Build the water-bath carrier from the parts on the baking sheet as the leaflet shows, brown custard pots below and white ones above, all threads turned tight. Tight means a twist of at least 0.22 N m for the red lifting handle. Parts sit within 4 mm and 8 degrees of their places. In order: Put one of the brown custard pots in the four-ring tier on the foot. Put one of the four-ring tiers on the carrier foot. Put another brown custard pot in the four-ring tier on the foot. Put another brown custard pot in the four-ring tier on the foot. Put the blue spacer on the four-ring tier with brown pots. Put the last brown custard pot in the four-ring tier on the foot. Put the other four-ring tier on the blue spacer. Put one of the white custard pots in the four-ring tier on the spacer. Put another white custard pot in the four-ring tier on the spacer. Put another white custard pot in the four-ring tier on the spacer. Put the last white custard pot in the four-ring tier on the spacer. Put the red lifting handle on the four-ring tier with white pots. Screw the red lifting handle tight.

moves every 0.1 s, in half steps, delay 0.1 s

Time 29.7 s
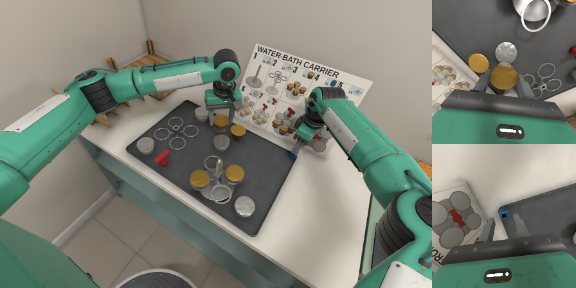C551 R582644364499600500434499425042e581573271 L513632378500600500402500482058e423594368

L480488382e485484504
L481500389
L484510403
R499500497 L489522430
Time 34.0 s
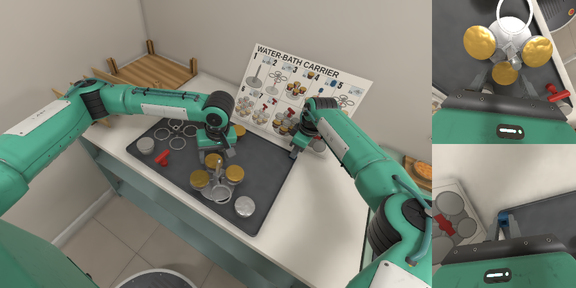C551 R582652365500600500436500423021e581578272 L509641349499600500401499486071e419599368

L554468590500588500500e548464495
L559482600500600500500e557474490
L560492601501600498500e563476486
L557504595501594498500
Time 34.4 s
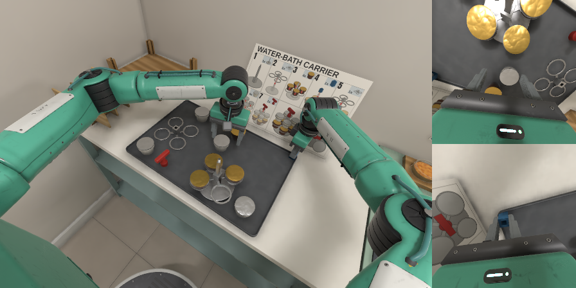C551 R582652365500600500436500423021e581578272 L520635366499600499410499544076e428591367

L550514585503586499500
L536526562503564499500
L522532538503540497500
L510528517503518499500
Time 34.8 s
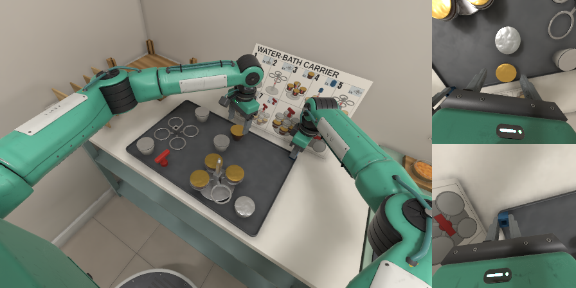C551 R582652365500600500437500423021e581578272 L530638384498600499450500587076e440589364

L502520505501506498500
L499510497
hold
hold
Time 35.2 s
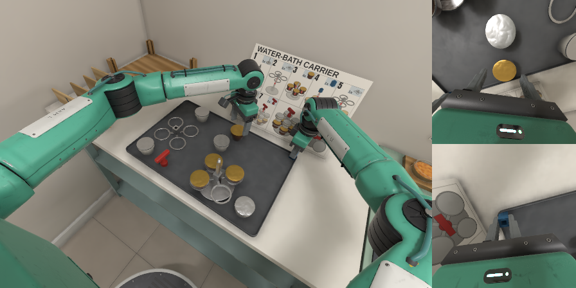C551 R582652365500600500437500423021e581578272 L532642386499600499458500591076e441591363

hold
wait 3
L496506498
L496516498
L496524498
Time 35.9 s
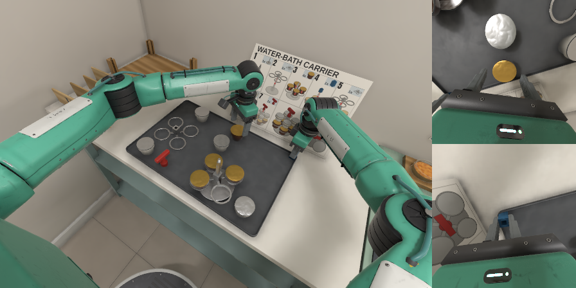C551 R582652365500600500436500423021e581578272 L531644386500600499458500591076e441591363

L498528499
L498524499
L499516497
L499506497502500501500
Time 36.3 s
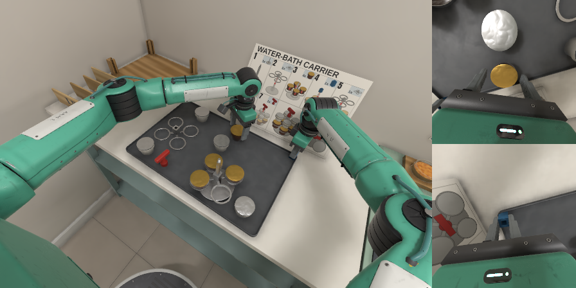C551 R582652365500600500436500423021e581578272 L531649387500600499458500591076e441594362

L497502497
hold
hold
L498498499500500500478
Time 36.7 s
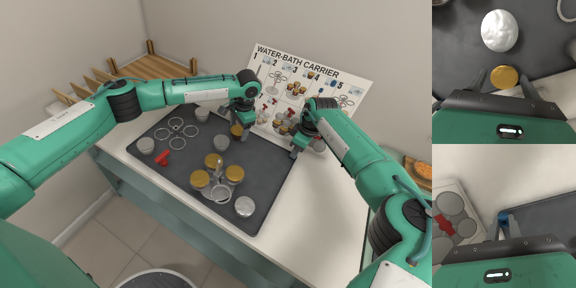C551 R582652365500600500437500423021e581578272 L531650386499600500458500591076e441595362

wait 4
L499498497500500500495
hold
hold
L498484499e507486499
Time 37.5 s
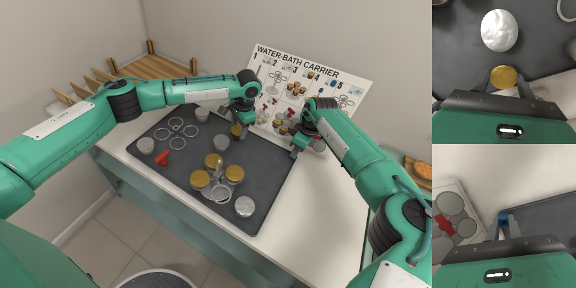C551 R582652365500600500436500423021e581578272 L531650386499600500458500591058e441595362

L501470494500502500500
L511454474500514500500
L523450447500530500500
L535446417500552500500
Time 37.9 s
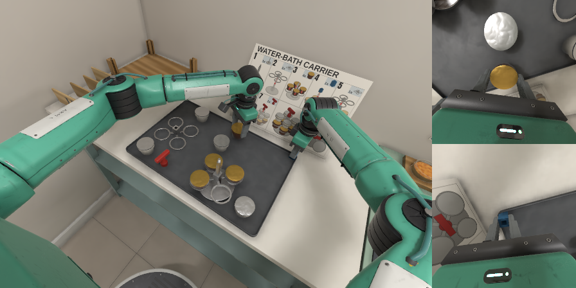C551 R582652365500600500436500423021e581578272 L532645385499600500461500592058e442592362

L539450392500570500500
L529458375500584500500
L514464369498592499500e519488491
L487470370498596499500e500488500
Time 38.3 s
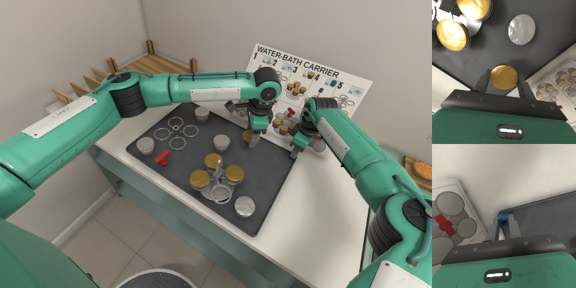C551 R582652365500600500436500423021e581578272 L540635364499600500509500600058e447588360

L464476373500596500500e491492505
R496498498 L439484381499596502500e475504511
L421490391499594502500e465508515
L411500408497584501500e457508518
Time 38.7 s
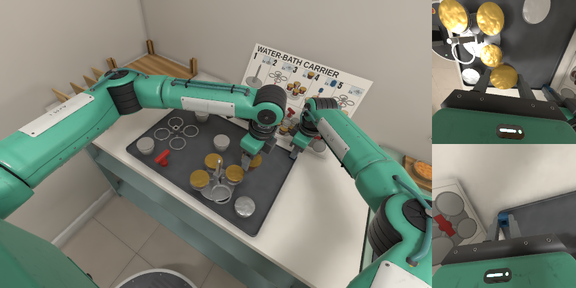C551 R582652365500600500437500423021e581578272 L534630337499600501571500570058e445586361

Re493504506 L410510426497570501500
L429520449499550502500
L450526469499530502500
L475528487499514502500
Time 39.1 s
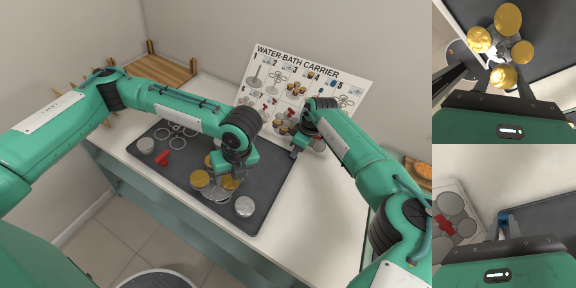C551 R582652365500600500436500423021e581577272 L517632321499600500597500525058e437587365

L491518496
L499508497
hold
hold
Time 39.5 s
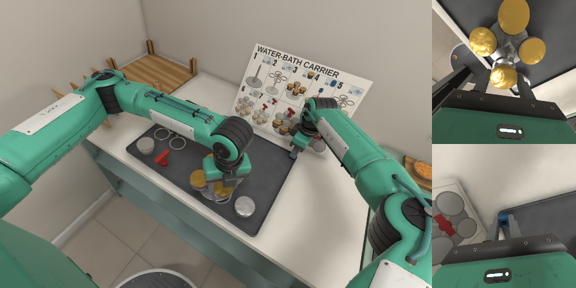C551 R582652365500600500436500423021e581577272 L514636319499600500598501519058e435590365

hold
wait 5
L496498500
hold
hold
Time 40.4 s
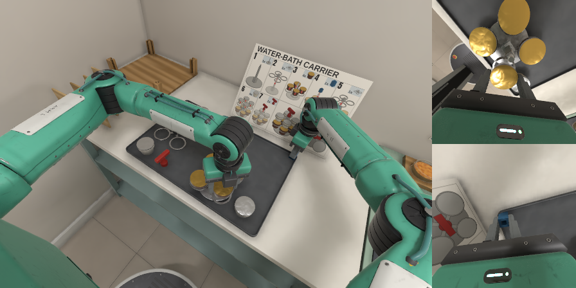C551 R582652365500600500436500423021e581577272 L514636320499600500598501519058e435590365

L499498497
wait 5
L498508499
L497518501
L497526501
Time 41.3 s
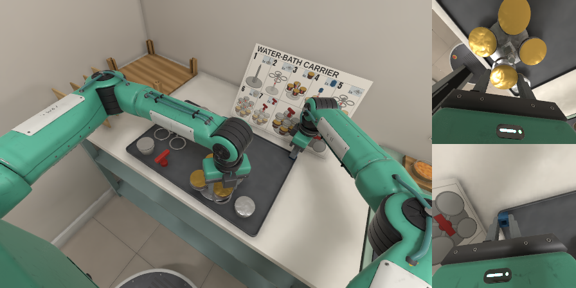C551 R582652365500600500436500423021e581577272 L514638320499600500598501519058e434591365

L497528501501500498500
L498526499
L499520497
L499512497
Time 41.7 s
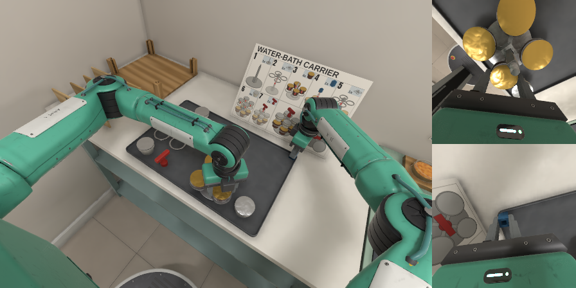C551 R582652365500600500436500423021e581577272 L514644320499600500598501519058e433594365

L499508497
L498504499
L498502499
hold
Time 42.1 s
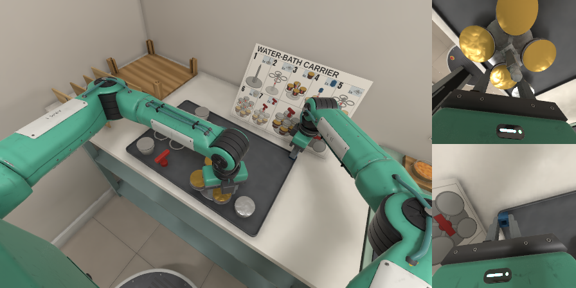C551 R582652365500600500436500423021e581577272 L514646320499600500598501519058e433596365

hold
L498500499500500500513
hold
hold
hold
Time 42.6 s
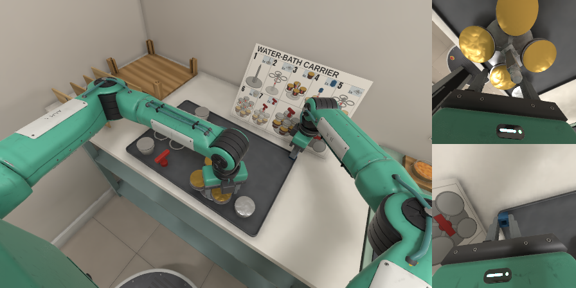C551 R582652365500600500437500423021e581577272 L514646320499600500598501519071e433596365

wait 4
L499486497
L498470499
L497446501
R499496497 L496426509500502500471
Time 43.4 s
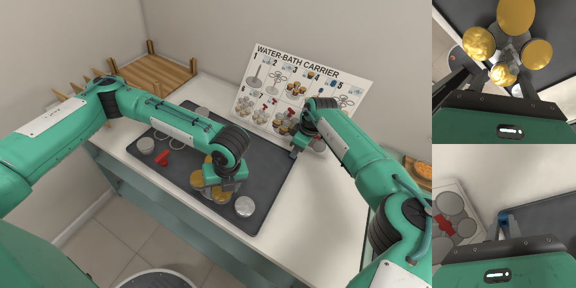C551 R582652365500600500436500423021e581577272 L514642320499600500598501519071e434594365

R499484497 L493404530500508500500
R495470498 L487400553500516500500
R480452491 L477414582500524500500
R462440483500498500500 L467440604500530500500
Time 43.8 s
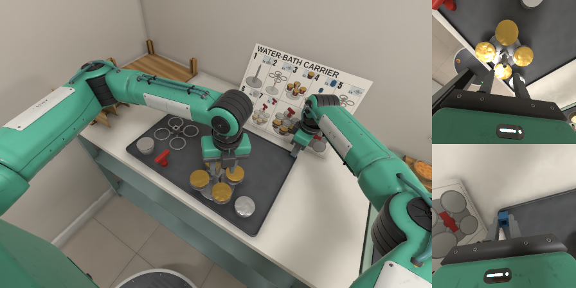C551 R581648364500600500437500423021e581576272 L512623328499600500599501511042e431585367

R438428473 L458470615500532500500
R418426464500498500500 L449494615500534500500
R403426457500496500500 L442512612500536500500
R399432456e499452487 L435526607500536500500e417480505
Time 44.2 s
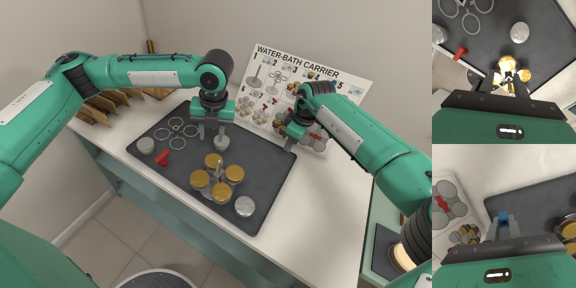C551 R567634358500600501438501422021e584566267 L503618353499600499599501487042e416582370

R398436455499498502500e492452492 L431538601503534499500e416484502
R394440453499498502500e489454495 L425542596503534499500e419510499
R392442452499496502500 L421556585500534500500e425532496
R392446452 L421560579500530500500e429528493
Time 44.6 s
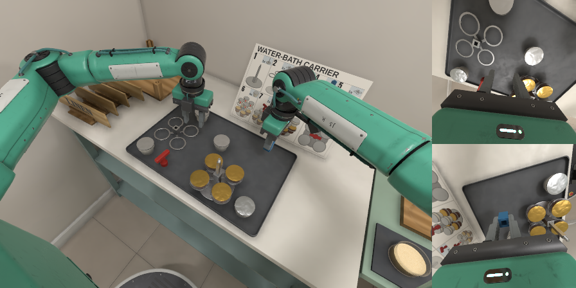C551 R546621349500600501440501420021e584555263 L488627374499600499593500462042e398582371

R390450452499496502500 L427564566500526500500
R390456452 L435562554502524501500
R396464454500496500500 L452556535502516501500
R407478459 L472546518503510499500
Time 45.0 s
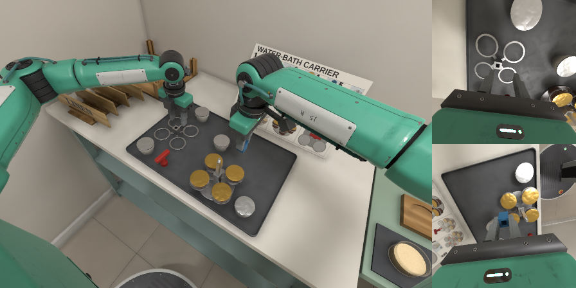C551 R523611339500600501441501419021e580547264 L473640388499600499584500446042e384588369

R429496467 L489532506
R456512476499498502500 L498518499
R481518487 L503506497
R493516495 L503500497
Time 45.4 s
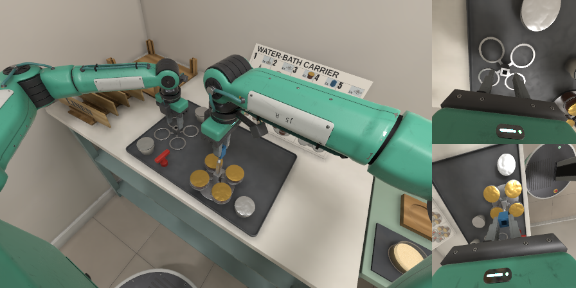C551 R509611333500600500443500418021e575544267 L471647390500600500582500443042e380591368

R501510498
R501502498
hold
hold
hold
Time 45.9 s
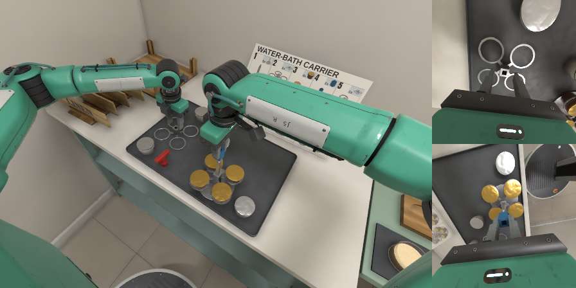C551 R509613333500600500443500418021e575545268 L471647390500600500582500443042e380591368

hold
hold
hold
hold
R502498496 L502496496
hold
hold
L502498496
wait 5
R502502495e497498501 L501506498
R502508495 L501516498
